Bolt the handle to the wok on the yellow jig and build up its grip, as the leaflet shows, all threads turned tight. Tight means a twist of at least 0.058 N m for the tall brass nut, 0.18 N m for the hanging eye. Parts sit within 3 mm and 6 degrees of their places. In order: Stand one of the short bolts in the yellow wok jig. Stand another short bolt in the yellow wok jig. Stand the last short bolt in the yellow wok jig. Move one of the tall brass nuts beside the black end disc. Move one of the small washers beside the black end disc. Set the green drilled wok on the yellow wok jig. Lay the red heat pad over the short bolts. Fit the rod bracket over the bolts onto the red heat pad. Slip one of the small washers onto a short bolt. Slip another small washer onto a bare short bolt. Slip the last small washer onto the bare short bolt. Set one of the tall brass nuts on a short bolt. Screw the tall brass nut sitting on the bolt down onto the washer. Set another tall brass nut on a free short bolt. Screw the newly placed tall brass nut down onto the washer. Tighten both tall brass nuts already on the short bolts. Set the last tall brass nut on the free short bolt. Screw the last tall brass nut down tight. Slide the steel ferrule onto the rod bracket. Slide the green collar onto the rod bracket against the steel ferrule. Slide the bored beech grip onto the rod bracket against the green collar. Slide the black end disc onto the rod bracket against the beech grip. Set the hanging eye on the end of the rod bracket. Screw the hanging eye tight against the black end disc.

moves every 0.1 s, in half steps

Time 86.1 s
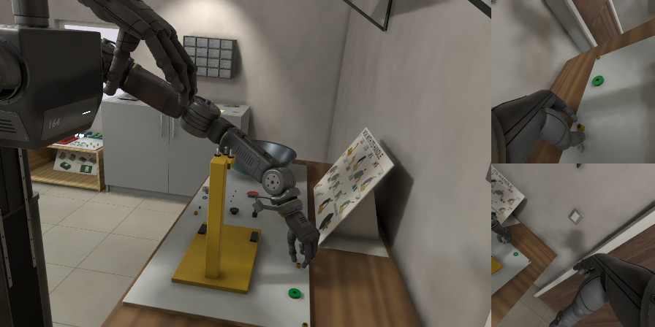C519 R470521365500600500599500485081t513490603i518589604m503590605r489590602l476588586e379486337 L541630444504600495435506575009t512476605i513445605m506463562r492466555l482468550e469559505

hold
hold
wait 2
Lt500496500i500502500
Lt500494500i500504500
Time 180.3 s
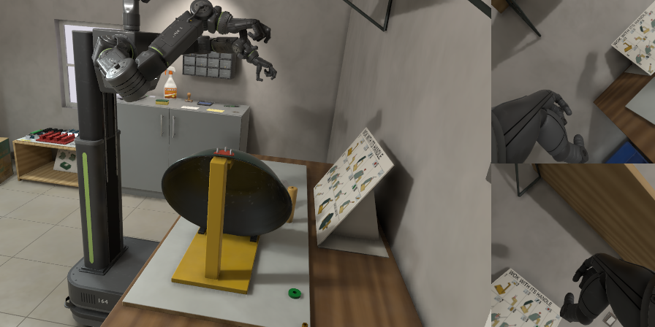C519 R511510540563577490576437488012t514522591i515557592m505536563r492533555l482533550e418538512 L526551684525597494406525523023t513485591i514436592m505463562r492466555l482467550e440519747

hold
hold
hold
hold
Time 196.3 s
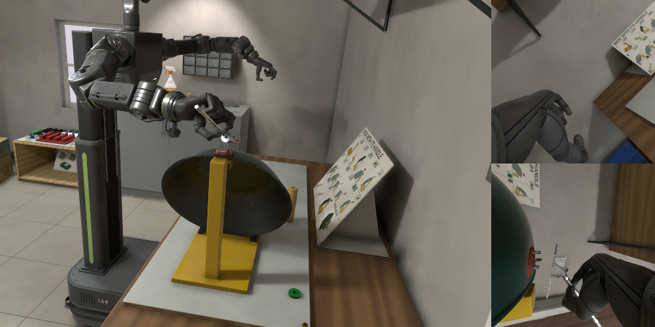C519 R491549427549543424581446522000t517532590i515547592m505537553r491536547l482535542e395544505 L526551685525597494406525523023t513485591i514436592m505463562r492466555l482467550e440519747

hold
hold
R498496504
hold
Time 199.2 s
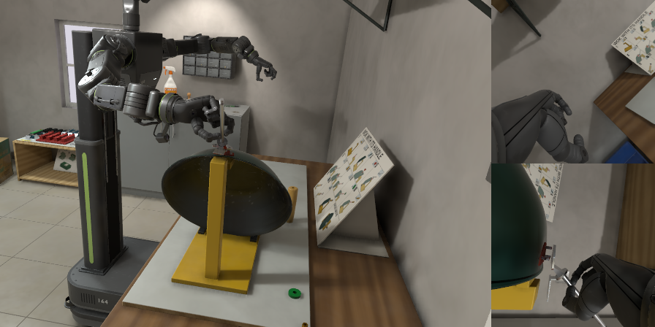C519 R491550428558538428580460544000t517532590i517547592m505537553r491536547l482535542e402544506 L526551685525597494406525523023t513485591i514436592m505463562r492466555l482467550e440519747

R497498502
hold
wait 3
R497498502502502499500
R497498502501504497500
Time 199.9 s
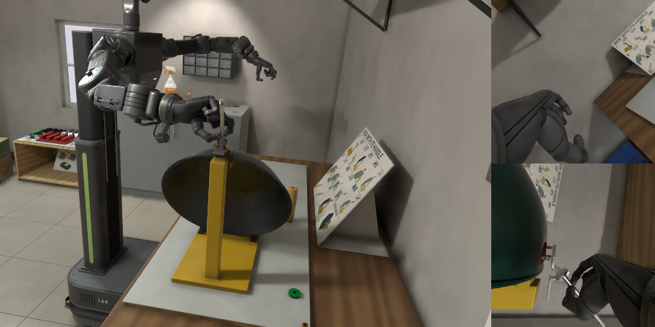C519 R491550428558538428580460544000t517532590i517547592m505537553r491536547l482535542e402544506 L526551685525597494406525523023t513485591i514436592m505463562r492466555l482467550e440519747

R497498502501504494500
R498496504501506494500
R496496505501504494500t500506497i500491494
R495498503501506494500
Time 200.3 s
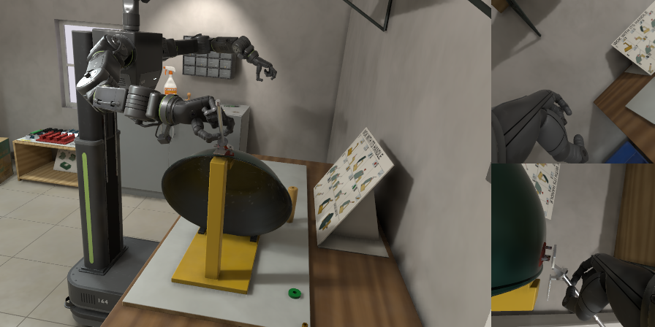C519 R491550428557537427580457541000t516531590i516546592m505537553r491536547l482535542e401546506 L526551685525597494406525523023t513485591i514436592m505463562r492466555l482467550e440519747

R495498503501504494500
R497498502501506494500
R498498504501504494500
R498498504502506496500
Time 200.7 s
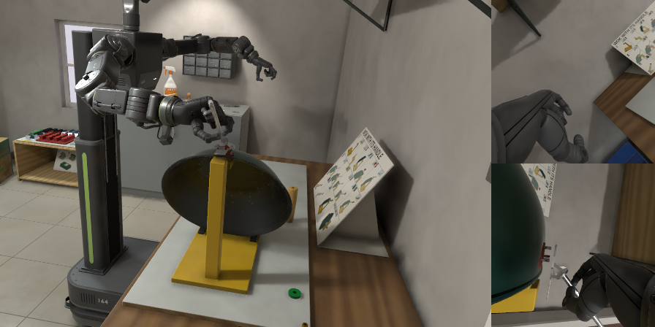C519 R491550428556536425580454539000t516531590i516546591m505537553r491536547l482535542e399547507 L526551685525597494406525523023t513485591i514436592m505463562r492466555l482467550e440519747

R497498502502504496500
R497496502502504496500
R497496502
R497496502501502497500
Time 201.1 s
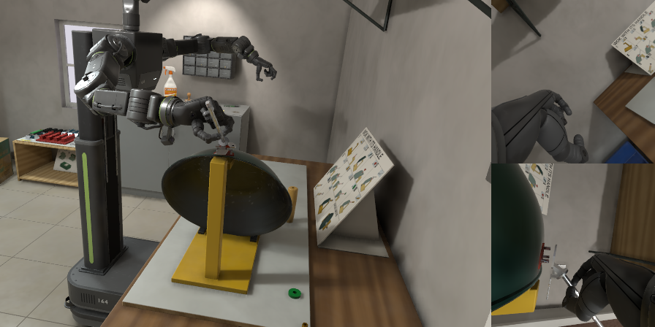C519 R491550428555536425580452536000t516531590i516546591m505537553r491536547l482535542e399548507 L526551685525597494406525523023t513485591i514436592m505463562r492466555l482467550e440519747

R497498502
hold
hold
hold
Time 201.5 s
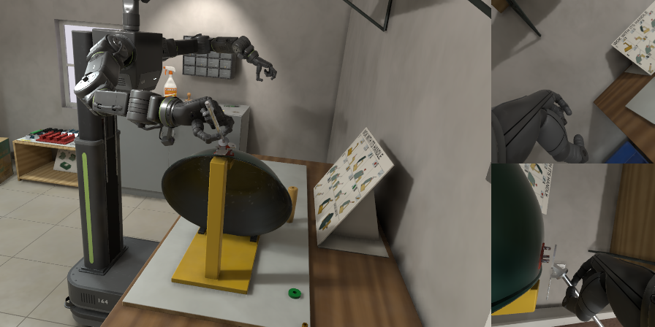C519 R491550428555535424580452536000t516531590i516546591m505537553r491536547l482535542e399548507 L526551685525597494406525523023t513485591i514436592m505463562r492466555l482467550e440519747

hold
hold
hold
R498496504499500503500
hold
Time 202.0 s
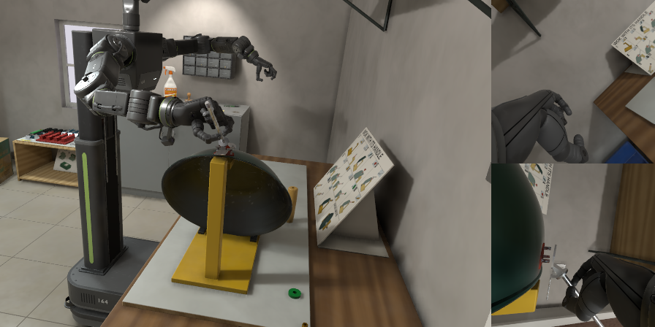C519 R491550428555535424580452536000t516531590i516546591m505537553r491536547l482535542e399548507 L526551685525597494406525523023t513485591i514436592m505463562r492466555l482467550e440519747

R498496504499500506500
R498498504499498506500
R498498504499498506500
R499498503501498504500
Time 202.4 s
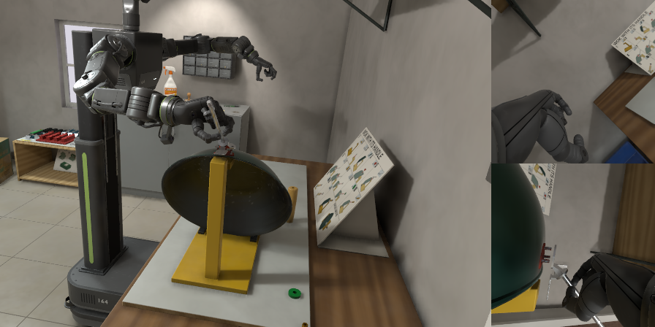C519 R491550428554537424581455537000t516531590i516546591m505537553r491536547l482535542e398547506 L526551685525597494406525523023t513485591i514436592m505463562r492466555l482467550e440519747

hold
hold
Rt499507497
hold
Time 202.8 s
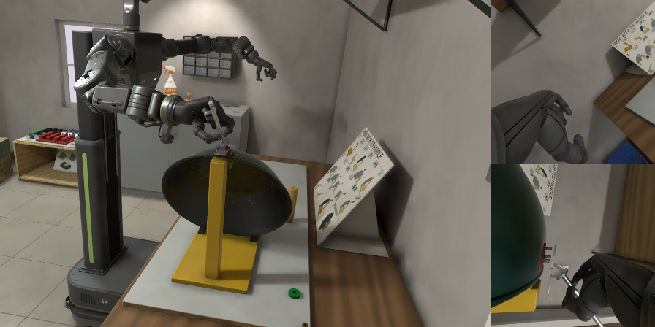C519 R491551428554538425582456537000t516531590i516546591m505537553r491536547l482535542e399546506 L526551685525597494406525523023t513485591i514436592m505463562r492466555l482467550e440519747

hold
hold
hold
hold
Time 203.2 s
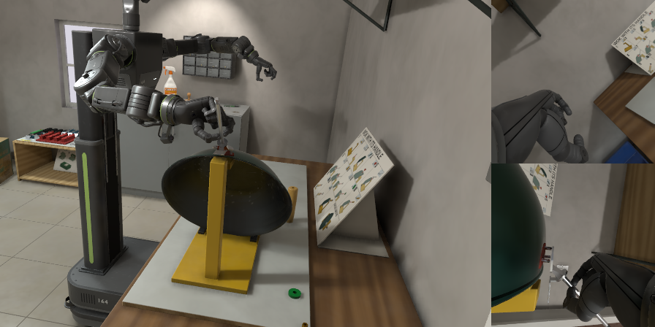C519 R491551428554538425582456537000t515531590i516546591m505537553r491536547l482535542e399546506 L526551685525597494406525523023t513485591i514436592m505463562r492466555l482467550e440519747

hold
R498496504
R499496506
hold
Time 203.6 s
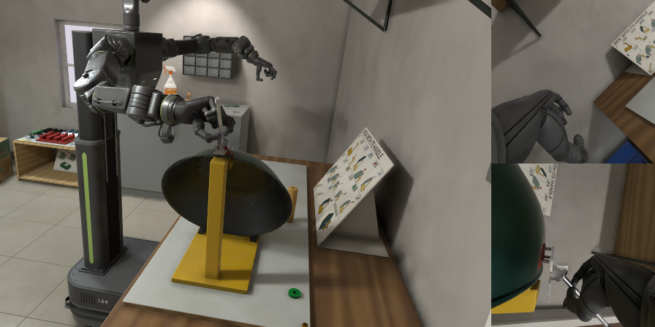C519 R491551428554538425582456537000t515531590i516546591m505537553r491536547l482535542e399546506 L526551685525597494406525523023t513485591i514436592m505463562r492466555l482467550e440519747

R499496506
R499496506
R499496506
hold
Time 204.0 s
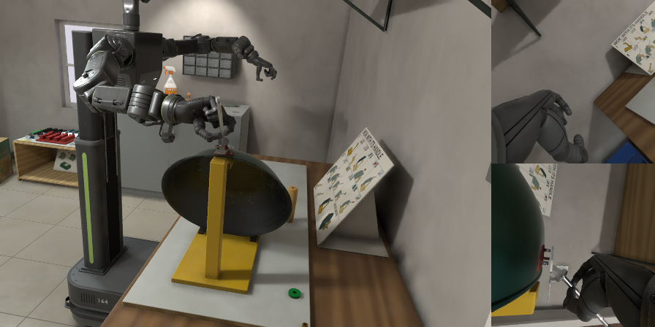C519 R491550428554538425582456537000t515531590i516546591m505537553r491536547l482535542e398546506 L526551685525597494406525523023t513485591i514436592m505463562r492466555l482467550e440519747

R499498506
hold
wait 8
R497496502
R498496501
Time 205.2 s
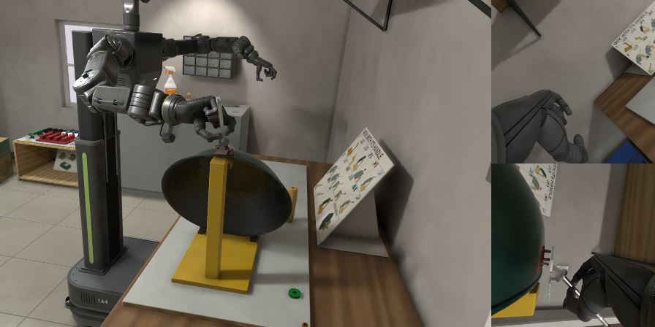C519 R492550429554538425582456537000t515531590i516546591m505537553r491536547l482535542e398546506 L526551685525597494406525523023t513485591i514436592m505463562r492466555l482467550e440519747

hold
R498498501
R497500502
R497500502
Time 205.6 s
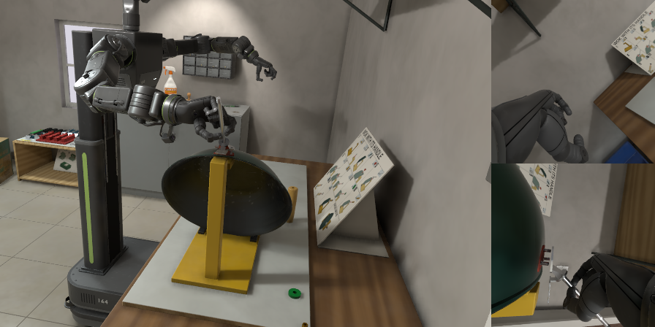C519 R492551428554538425582456537000t515531590i516546591m505537553r491536547l482535542e399546506 L526551685525597494406525523023t513485591i514436592m505463562r492466555l482467550e440519747

R497500502
R497500502
R497502502
R498502504
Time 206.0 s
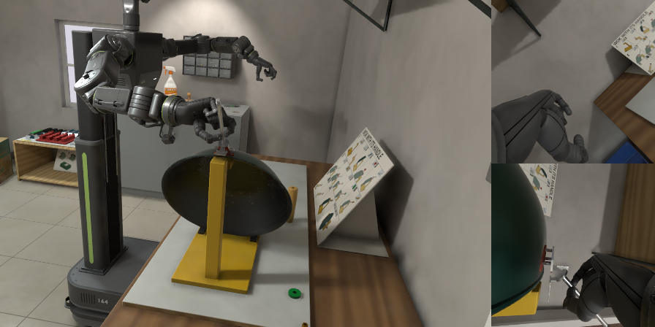C519 R492551428554538425582456537000t515531590i516546591m505537553r491536547l482535542e399547506 L526551685525597494406525523023t513485591i514436592m505463562r492466555l482467550e440519747

R498502504
R498502504
R497504502
R497504502
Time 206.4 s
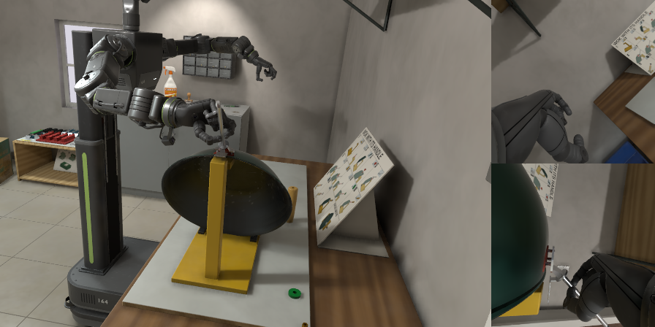C519 R492552428554538425582456537000t515531590i516546591m505537553r491536547l482535542e399547506 L526551685525597494406525523023t513485591i514436592m505463562r492466555l482467550e440519747

R498504504
R498502504
hold
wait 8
R497500502
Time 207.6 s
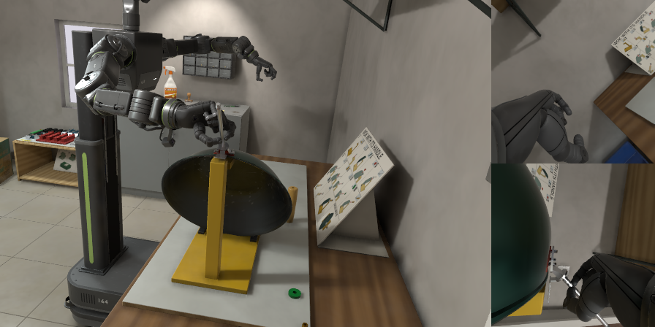C519 R492553428554538425582456537000t515531590i516546591m505537553r491536547l482535542e399548507 L526551685525597494406525523023t513485591i514436592m505463562r492466555l482467550e440519747

R498500501503500501500
R498502501504500499500
R497502499506500498500
R496502501506500498500
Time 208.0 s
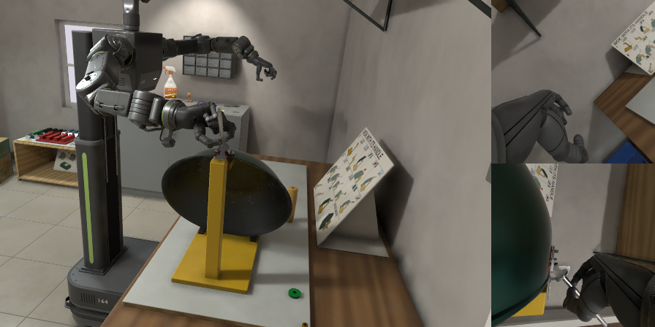C519 R492554428554539426582455536000t515531590i516546591m505537553r491536547l482535542e400547507 L526551685525597494406525523023t513485591i514436592m505463562r492466555l482467550e440519747

R496500501506500498500i502493496
hold
hold
hold
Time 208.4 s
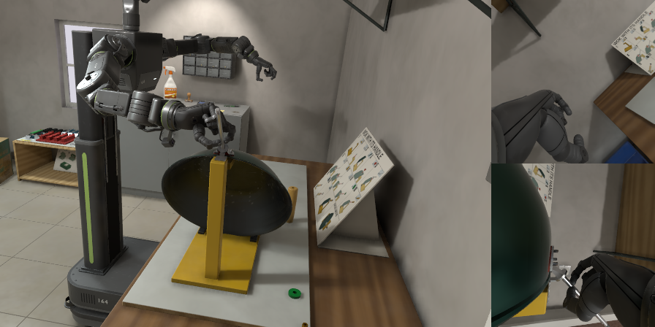C519 R491554428555541427581453535000t515531590i518546592m505537553r491536547l482535542e400547507 L526551685525597494406525523023t513485591i514436592m505463562r492466555l482467550e440519747

Rt501505497i499494496
Rt500502499i499498499
Rt500499500i500501500
Rt500499500i501501500
Rt500498500i501502500
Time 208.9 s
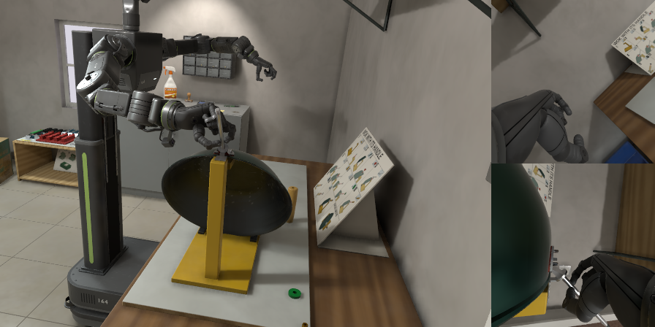C519 R491554428555541427581453535000t515530590i518548592m505537553r491536547l482535542e400547507 L526551685525597494406525523023t513485591i514436592m505463562r492466555l482467550e440519747

Rt500498500i501502500
Rt499494501i500507500m500500501r500499501l500499501
Rt499493501i499507500m500499505r500498503l501498502
Rt499496500i497506500m500498506r500499505l500499503
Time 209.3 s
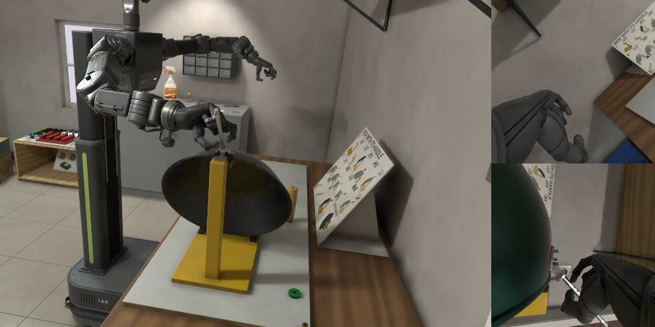C519 R491554428555541427581454535008t515525591i518553592m505537554r491535548l482534543e400547507 L526551685525597494406525523023t513485591i514436592m505463562r492466555l482467550e440519747

Rm500499506l501498504
Ri498501500m500500505r500500502l500499505
Ri498500500r500500502
hold
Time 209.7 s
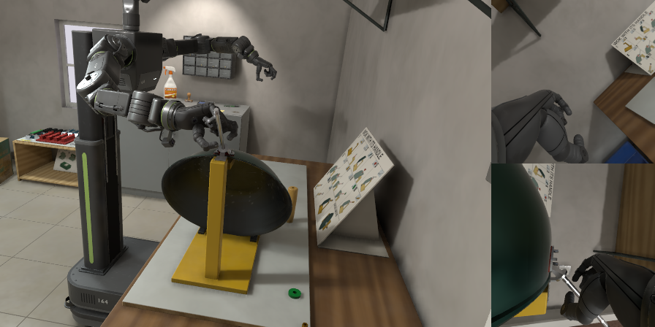C519 R491554428555541427581453535010t514524590i515556592m505536561r491534552l482532548e400547507 L526551685525597494406525523023t513485591i514436592m505463562r492466555l482467550e440519747

Rr500500502
Rr500500502l501500501
hold
hold
R487490516r500500501 Lt501494500i500505500
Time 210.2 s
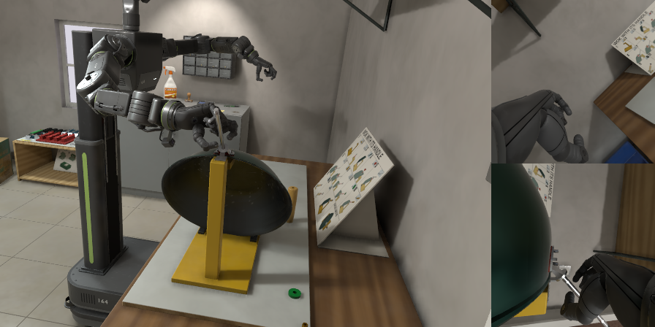C519 R491554428555541427581453535010t514523590i514556592m505536562r491534555l482533550e400547507 L526551685525597494406525523023t513485591i514436592m505463562r492466555l482467550e440519747

R478478536
R486460565504496499500e411460475 Li501505500
R505446590510490501500e424436476 Li501506500
R530442607516484499500e456426481 Li501505500
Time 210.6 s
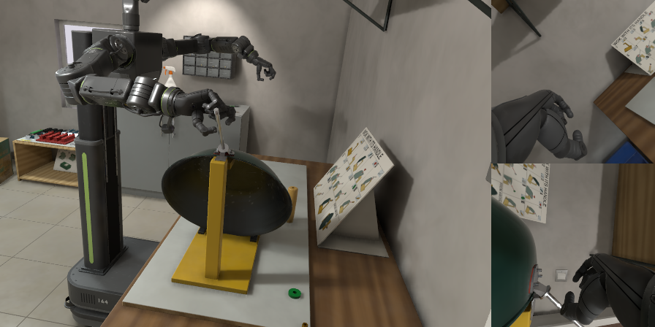C519 R490547438556543429581453535010t514523590i514556592m505536562r491534555l482533550e388542503 L525551684525597494406526523013t514479591i515444592m505463562r492466555l482467550e440519747

R548440612521482498500e485436488 Lt500499500
R559438610522480497500 Lt500498500
R560436609523482499500 Lt501496500
R559434610523482499500 Lt500500499i500502499
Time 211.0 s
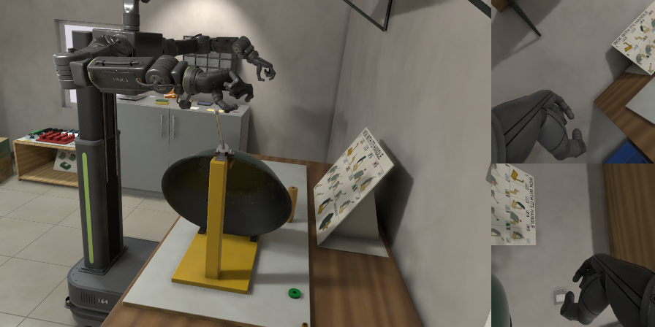C519 R500539455563550440577448537010t514523590i514556592m505536562r491534555l482533550e386533502 L526551685525597494406525523010t514477591i515446592m505463562r492466555l482467550e440519747

R555434615525486498500 Lt500498498i500504498m500500498r500500499l500499499
R548436622526492499500 Lt500500499i500501500m500500501r500501501l500500501
R538438626528498498500 Lt500498499i500502499m500500499r500500499l500500499
R529440630531504499500 Lt500499501i499498501m500500501r500500501l500500501
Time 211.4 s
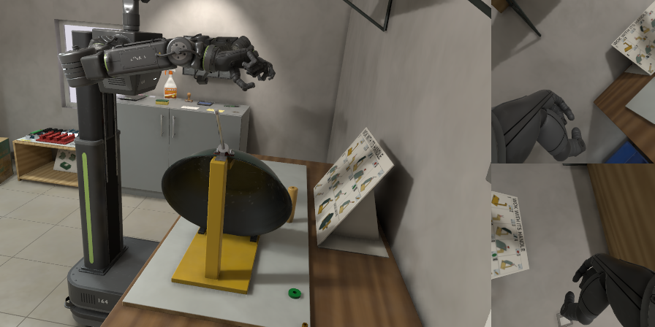C519 R509528478566559453575442532010t514523590i514556592m505536562r491534555l482533550e391531502 L526551685525597494406525523007t514476590i515448591m505463561r492466555l482467549e440519747

R520444631532508501500 Lm500500501
R514444630532510501500 Li500498501
R514444630532512501500
R513446631533510499500
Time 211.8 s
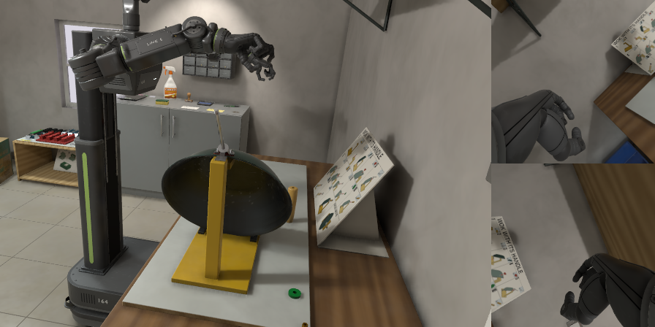C519 R512520497563566460576438519010t514523590i514556592m505536562r491534555l482533550e397532503 L526551685525597494406525523008t514475591i515446592m505463562r492466556l482467550e440519747

R511448632535510498500
R502456633536506500500
R495462633539504501500
R485472630540500499500e551498519
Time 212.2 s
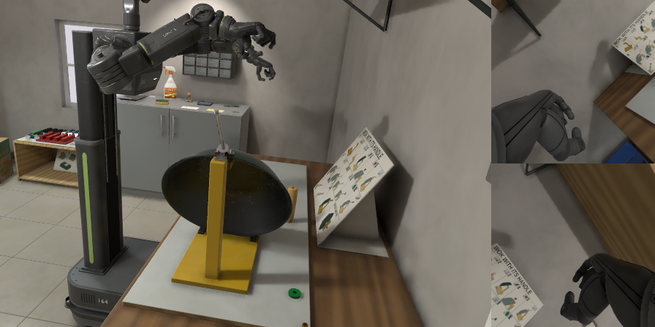C519 R513512523562574474577436500010t514523590i514556592m505536562r491534555l482533550e408533506 L526551685525597494406525523008t514475591i515446592m505463563r492466556l482467550e440519747

R480478621539498498500
R479486598534498497500
R483490572525498498500
R489496541
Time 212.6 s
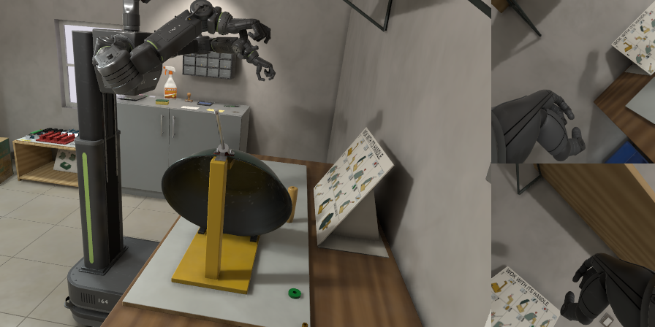C519 R511510540563577488576436489010t514523590i514556592m505536562r491534555l482533550e414533509 L526551685525597494406525523008t514475591i515446592m505463563r492466556l482467550e440519747

R493498519507498500500
hold
hold
hold
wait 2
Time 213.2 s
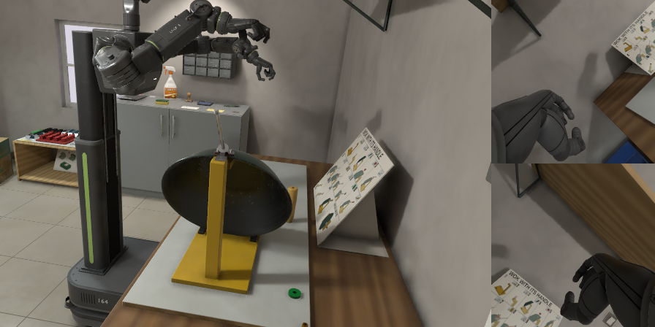C519 R510510541563577490576436488010t514523590i514556592m505536562r491534555l482533550e415533509 L526551685525597494406525523008t514475591i515446592m505463563r492466556l482467550e440519747

R499500498 L499498498
R498500497
hold
hold
L497500499
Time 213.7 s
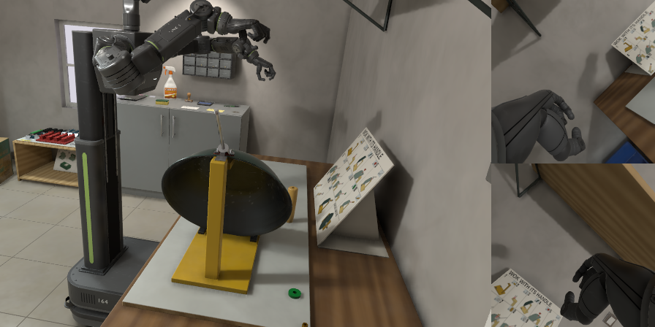C519 R510510541563577490576436488010t514523590i514556592m505536562r491534555l482533550e415533509 L526551685525597494406525523008t514475591i515446592m505463563r492466556l482467550e440519747

hold
hold
L497498499 B500498500
B500494500
B500487500
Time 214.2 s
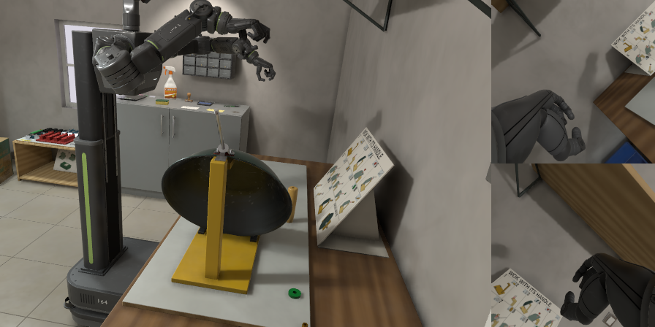C519 R510510540563577490576436488010t514523590i514556592m505536562r491534555l482533550e415533508 L526551684525597494406525523008t514475591i515446592m505463563r492466556l482467550e440519746

B500480500
B500473500
R496502491 B500466500
B500460500
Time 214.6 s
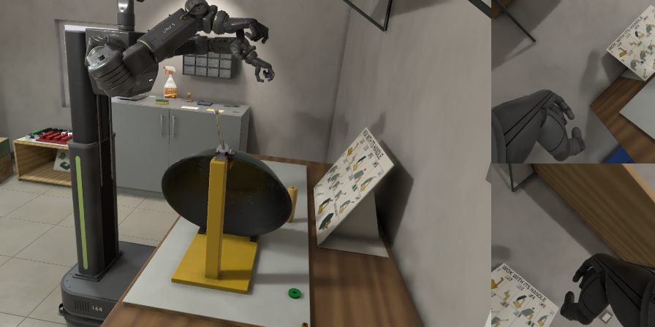C519 R509510529563577490576436488010t514523590i514556592m505536562r491534555l482533550e413533497 L524551673525597494406525523008t514475591i515446592m505463563r492466556l482467550e438519735

B500455500
B500450501
B500445501
B500440500
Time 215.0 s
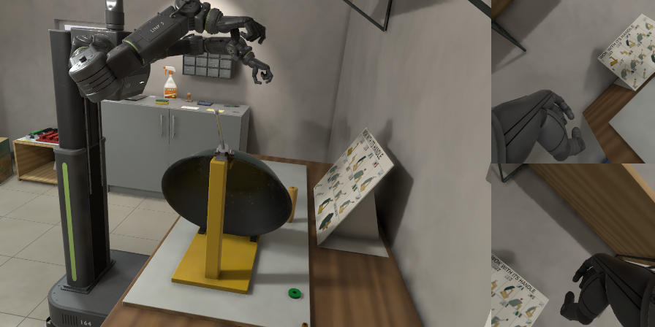C519 R505510506563577490576436488010t514523590i514556592m505536562r491534555l482533550e410533477 L520551650525597494406525523008t514475591i515446592m505463563r492466556l482467550e435519714

B500437500
B500434500
B500432500
B500431500
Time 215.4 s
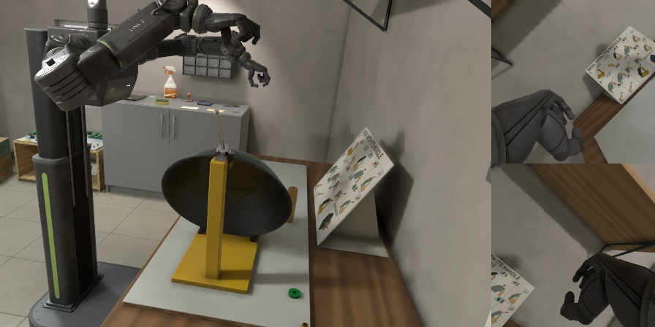C519 R501510477563577490576436488010t514523590i514556592m505536562r491534555l482533550e405533449 L516551621525597494406525523008t514475591i515446592m505463563r492466556l482467550e430519687

B500430501
B500430501
B500431500
B500433500
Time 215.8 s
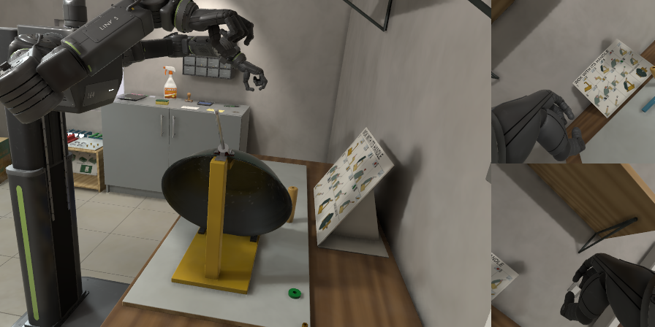C519 R496510448563577490576436488010t514523590i514556592m505536562r491534555l482533550e401533420 L511551592525597494406525523008t514475591i515446592m505463563r492466556l482467550e426519657

B500434500
B500437501
B500441500
B500445500
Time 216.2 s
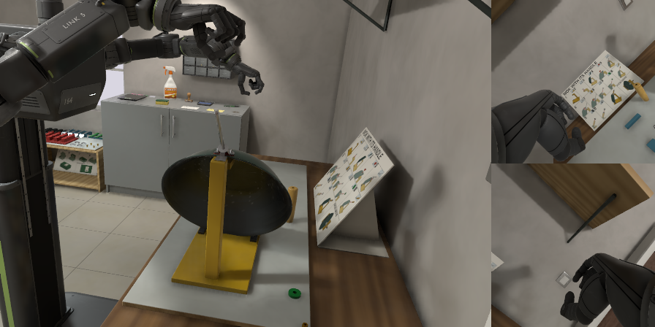C519 R493510424563577491576436488010t514523590i514556592m505536562r491534555l482533550e397533393 L507551568525597495406525523008t514475591i515446592m505463563r492466556l482467550e421519631

B500449500
B500454501
B500460500
B500466500
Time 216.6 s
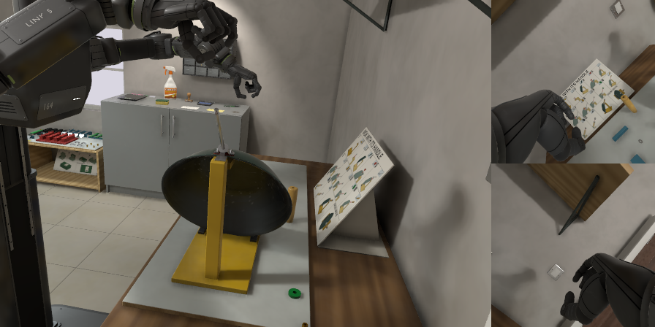C519 R490510404563577491576436488010t514523590i514556592m505536562r491534555l482533550e394533373 L504551548525597495406525523008t514475591i515446592m505463563r492466556l482467550e418519611

B501473500
B501480500
B500487500
B499493500
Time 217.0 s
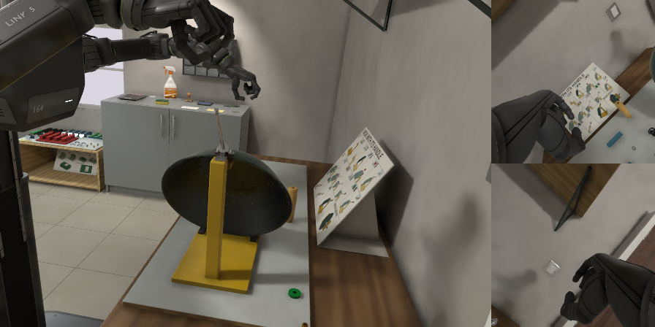C519 R489510395563577491576436488010t514523590i514556592m505536562r491534555l482533550e393533364 L503551539525597495406525523008t514475591i515446592m505463563r492466556l482467550e417519602

hold
hold
hold
hold
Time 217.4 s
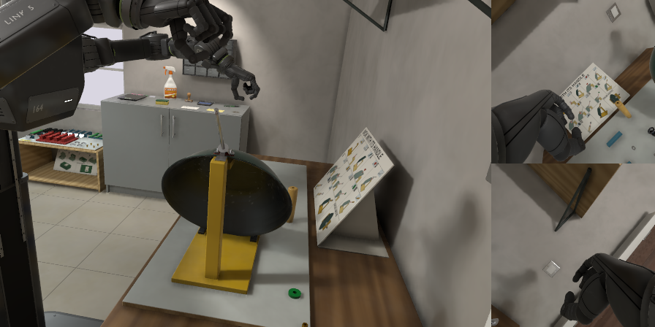C519 R488510396563577490576436488010t514523590i514556592m505536562r491534555l482533550e393533363 L503551540525597494406525523008t514475591i515446592m505463563r492466556l482467550e417519601

hold
hold
hold
hold
hold
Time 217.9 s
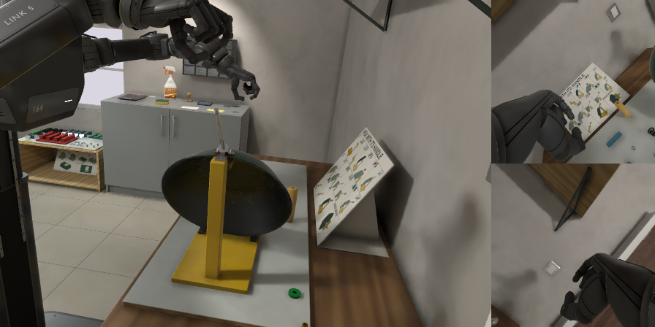C519 R488510395563577490576436488010t514523590i514556592m505536562r491534555l482533550e393533363 L503551539525597494406525523008t514475591i515446592m505463563r492466556l482467550e417519601

hold
hold
L502516496501502502500
L508536494
L515566490501504504500
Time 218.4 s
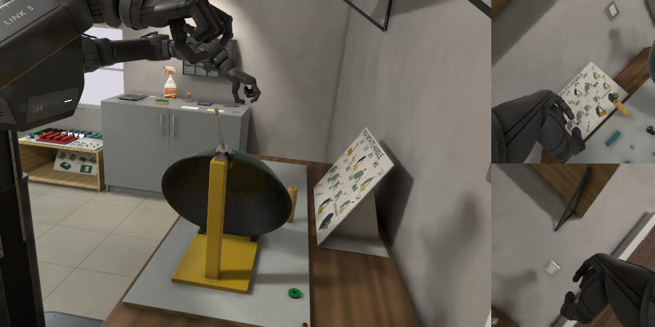C519 R488510395563577490576436488010t514523590i514556592m505536562r491534555l482533550e393533363 L504554539524597495406525524008t514475591i515446592m505463563r492466556l482467550e417519601

L523588487502506506500
L528606484503508508500
L531616484504508509500
L529620483504508509500e548526461
